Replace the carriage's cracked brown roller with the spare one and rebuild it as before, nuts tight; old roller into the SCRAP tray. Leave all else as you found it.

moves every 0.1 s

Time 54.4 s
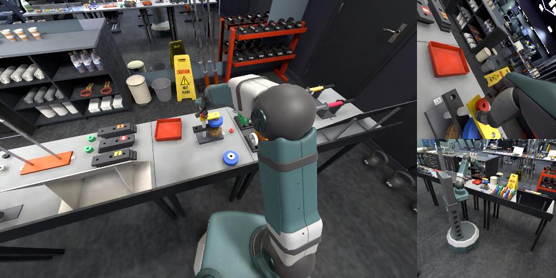C553 R494641397515598510445500584013t515528624i515568625m506545562e532546297 E511553

R500498500499501501500t500503499i500497499
R500497500499503502500t501499500i500501500
R500497501497508505500t501497500i500503500
R501498501496513508500t501495500i500505500
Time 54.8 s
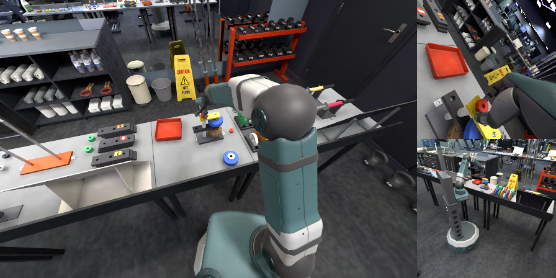C553 R494640397511599507450500587017t515526624i515569625m506545562e532546298 E511553

R502500501495515509500t500490500i500508500m500499505
R502500501496514509500i500505500m500498507
R501500500498509506500t499495500m500499508
R501500500t500499500m500500506
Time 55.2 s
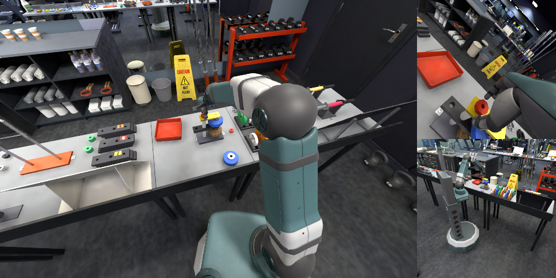C553 R494640397500600500467500594028t515517624i515576625m506543569e532546298 E511553

Rm500500504
Rm500500503
hold
R501500498
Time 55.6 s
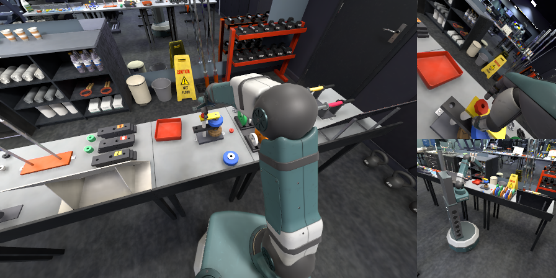C553 R494640397500600500467500594028t515517624i515576625m506543574e532546298 E511553

R500500495
R495499488500498500500
R491499481500497500500
R496500477
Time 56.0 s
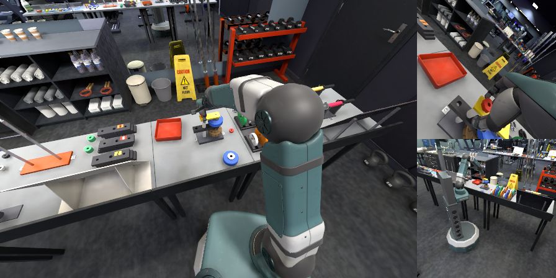C553 R492640391500600500465500594030t515517624i515579625m506543574e533544295 E511553

R505500477
R515500482499501500500
R522500491499503500500i500494500
R525500505500505500500i498495500
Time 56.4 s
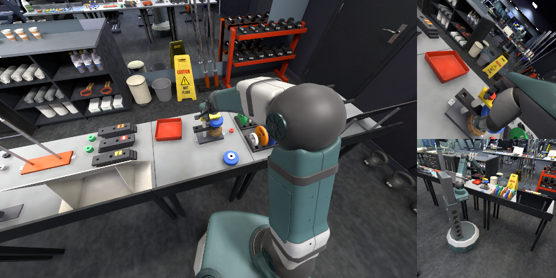C553 R497640386500600500467500594027t515517624i516573625m506544574e535540290 E511553

R521500516500505500500
R509500523
R497501525i499505501
R486501519500499500500i499507501
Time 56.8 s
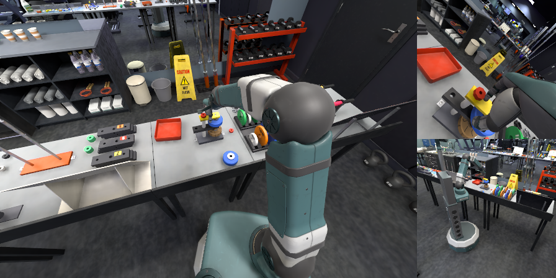C553 R499640394500600500470500595026t515517624i515573625m506544574e535543294 E511553

R478501509500497500500i499507500
R478500495500496500500i500504500
R483499485500496500500
R493499479500497500500
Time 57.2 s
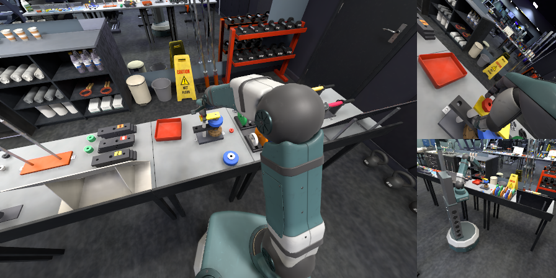C553 R492640391500600500465500594030t515517624i514580626m506544574e533544295 E511553

R504500477500499500500i501497500
R515500483500501500500
R522500492500504500500i500494499
R524499506500505500500i499495499
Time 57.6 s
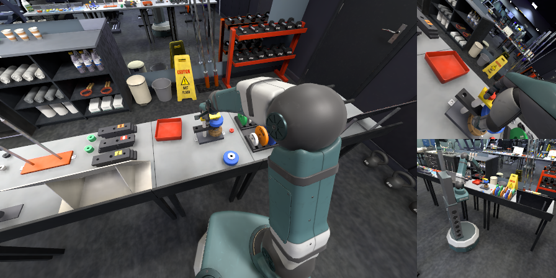C553 R497640386500600500467500594027t515517624i516574625m506544574e535540290 E511553

R521500517500505500500i498499499
R509500523
R498501524i498505501
R487500519500499500500i499508501
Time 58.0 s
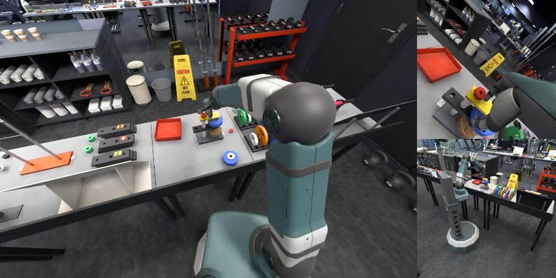C553 R499640394500600500470500595026t515517624i514572625m506544574e535543294 E511553

R478501510500497500500i500508501
R477500496500496500500i500505501
R483500485500496500500
R494499479500497500500i501498500
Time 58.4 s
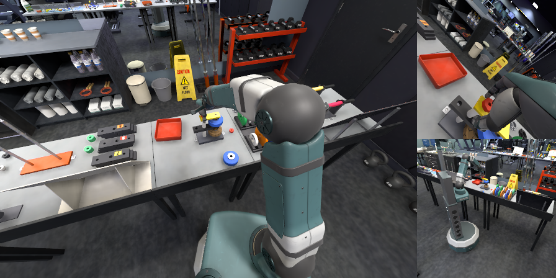C553 R492640391500600500465500593030t515517624i514580626m506544574e533544294 E511553

R504499478500499500500
R514499483500502500500i501494500
R522500492500504500500i500494499
R524500505500505500500i499495499
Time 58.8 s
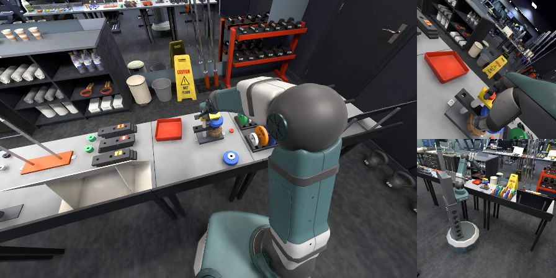C553 R497639386500600501467499594027t515517624i517573625m506544574e535540289 E511553

R521500517499505500500i498499500
R511500526i498502500
R501501529t500505500i499500501
R487501523500499500500
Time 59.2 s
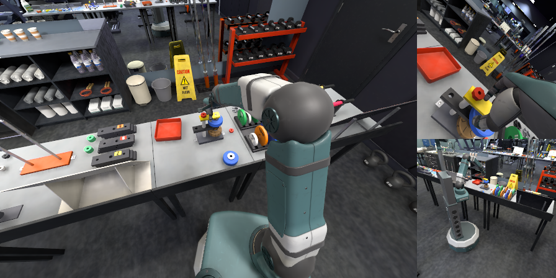C553 R500639395500600500470501595023t515519624i515572625m506544574e535543294 E511553

R476500512500497500500t500501500i500501500
R481499504501497500500t500507499i501492499m500500499
Rt501516496i502483496m500500497
Rt502525493i503476492m500500497
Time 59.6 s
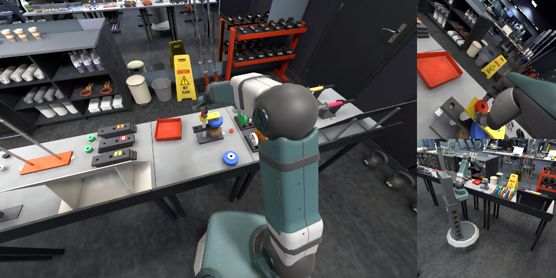C553 R494639397500600500467500594014t516526623i516567625m506544572e533546297 E511553

Rt499497501i499504501m500500502
Ri499506501m500500502
R501500500t499495501m500500502
R505501502500501500500t500498500
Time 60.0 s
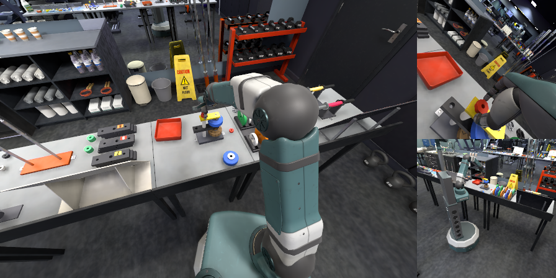C553 R494639397500600500467500594021t515522624i515572626m506543574e533545298 E511553

R509501502500502500500i500499500
R509500499t500501500
R505500494
R493500492500498500500
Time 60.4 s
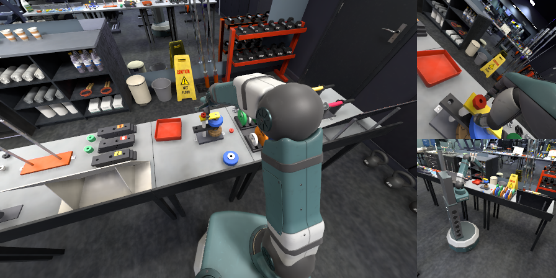C553 R496640396500600500468500595020t515523624i515572626m506543574e534545297 E511553

R483500493500497500500
R483500502499497500500
R490500510i501496499
R505500513500501500500
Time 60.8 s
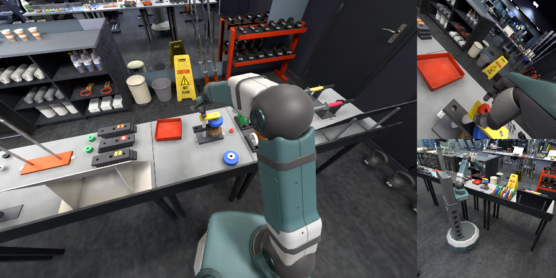C553 R491640398500600500466501594021t516521625i515571625m506543574e532546298 E511553

R517500509500503500500
R517500498500503500500i500501500
R509500489t499504499
R495499487501498500500
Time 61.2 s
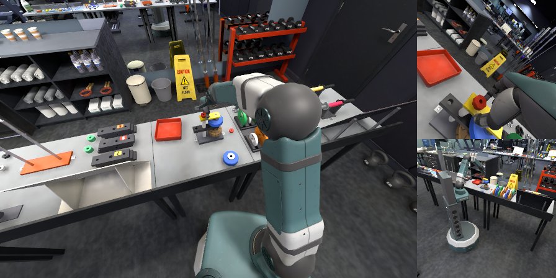C553 R496640396500600500468500595020t515523624i515572625m506543574e533545297 E511553

R484499491501497500500t500501500
R484501501500497500500t500499500i501497500
R490501510499499500500i501495500
R504500513499502500500i500497500
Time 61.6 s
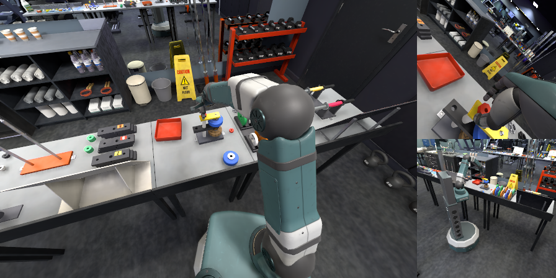C553 R491640398500600500466500594020t516522624i516571625m506543574e532546298 E511553

R516499509500503500500i500499500
R517499498501503500500
R510500489t498504500
R495500487500498500500i499501500
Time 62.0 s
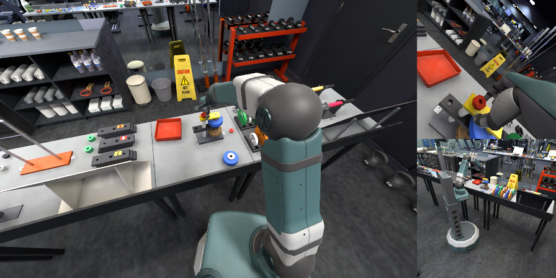C553 R496639396500600500469500595020t515523624i515572626m506543574e533545297 E511553

R484500491500496500500t500501500
R483501501i500497500
R490500510i501495499
R505500513500501500500
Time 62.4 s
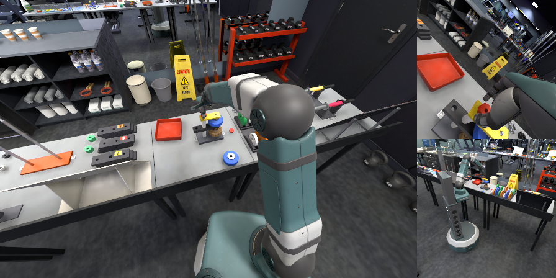C553 R491640398500600500466500594020t516522624i515571625m506543574e532546298 E511553

R516500509500503500500i500499500
R517499499500503500500
R509500490
R495500487500498500500t499502500
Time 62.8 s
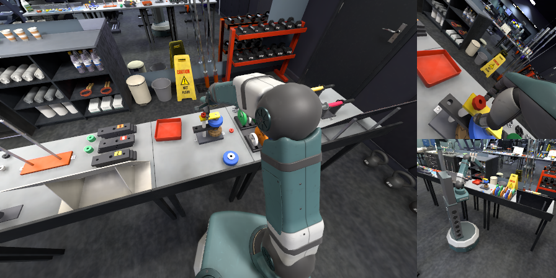C553 R496640397500600500468500595020t515523624i515572626m506543574e533545297 E511553

R484500491500496500500t499500500
R484500501
R490500509i501496499
R504500513500502500500
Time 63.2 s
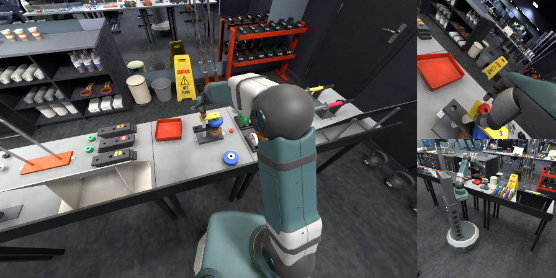C553 R491640398500600500466500594020t515522624i515571625m506543574e532546298 E511553

R516500509500503500500
R517500498500503500500
R509500489500501500500t499504499i500501500
R495499487500498500500t500502500
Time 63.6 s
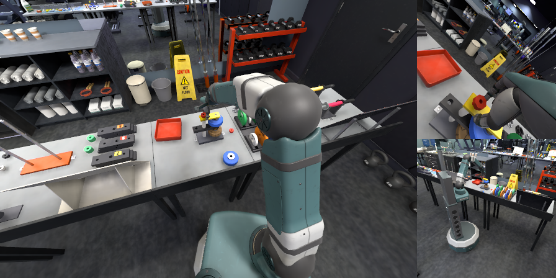C553 R496640396500600500468500595020t515523624i515572625m506543574e533545297 E511553

R484499491500496500500
R484501501i500496500
R490500510500499500500i501495500
R504500513500502500500
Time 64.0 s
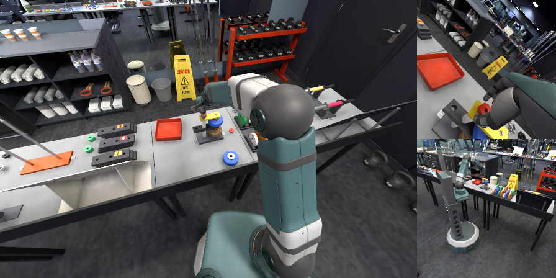C553 R491640398500600500466500594020t515522625i515571625m506543574e532546298 E511553

R516500509500503500500i500499500
R517500499500503500500
R510500489i500501500
R495499487501498500500
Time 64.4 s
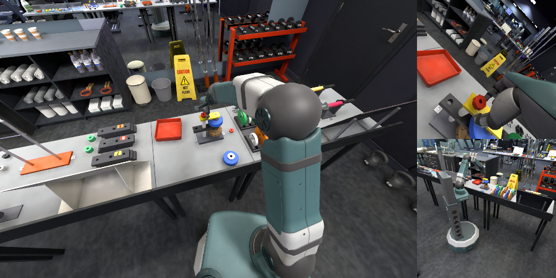C553 R496640396500600500469500595020t515522625i515572626m506543574e533545297 E511553

R483499491501496500500
R483500501i500497500
R490500510i500495500
R505500513500502500500i500498500
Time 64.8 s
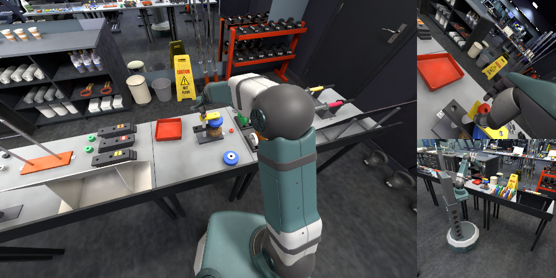C553 R491640398500600500466500594020t515522625i515571626m506543574e532546298 E511553

R516500509500503500500
R517500498500503500500
R509500489500501500500t498504499
R495500487500498500500
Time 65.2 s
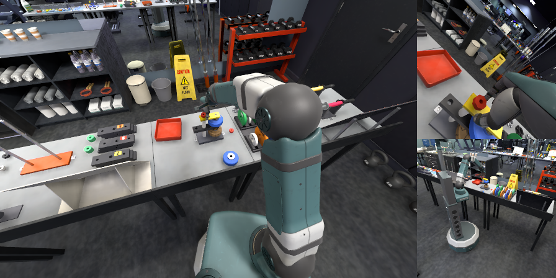C553 R496639396500600500468500595020t515523624i515572626m506543574e533545297 E511553

R484500491500496500500t500501500
R484500501t500499500
R490500510i501495499
R504500513500502500500i500498499
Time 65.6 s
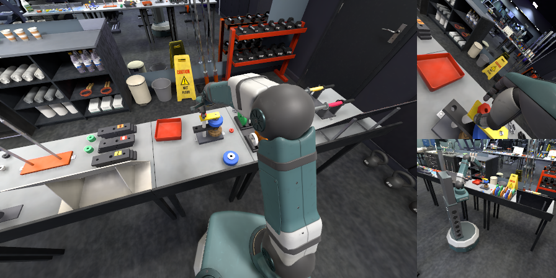C553 R491640398500600500466500594020t515522624i515570625m506543574e532546298 E511553

R515500509500503500500
R511500500t499503500i500501500
R500500494500499500500t499504500
R496500494
